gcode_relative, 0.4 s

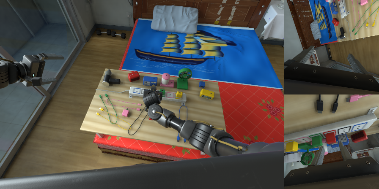R 623 -127 865, 71 -18 -68, 25 97 0, 47. L 573 328 1172, 66 -43 -62, -35 55 -76, 110. Base. Head -5 57. Camera 120 -6 1612, 55 -5 -84, -9 -100 0

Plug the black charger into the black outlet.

T1 G91 G1 X-52.9 Y-45.2 Z5.2 A-0.1 B-0.5 C0.5 S54.3
